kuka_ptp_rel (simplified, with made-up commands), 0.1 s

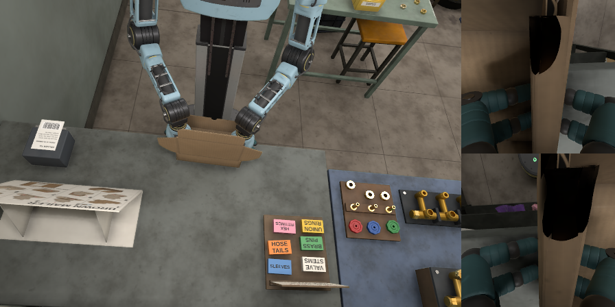R joints 4 10 -30 89 12 -87 -58, 377 -123 -8, 0 1 -100, 4 100 1, 5, tips 19 -6 108, 19 15 106, -19 15 106, -19 -5 108. L joints 8 10 -36 86 13 -87 -58, 385 103 -6, 0 0 -100, 4 100 0, 5, tips 19 13 109, 19 -8 108, -19 -8 108, -19 13 108. Torso joints 856. Base. Camera 946 -26 1062, -45 8 -89, -5 99 12

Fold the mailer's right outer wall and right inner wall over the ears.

R: PTP_REL {A1 -0.10, A2 0.12, A3 0.02, A4 0.66, A5 0.04, A6 -0.49, A7 0.09}
R: GRIP(0.0)
L: PTP_REL {A1 -0.06, A2 0.03, A3 -0.01, A4 0.10, A5 -0.02, A6 -0.01, A7 0.03}
L: GRIP(0.0)
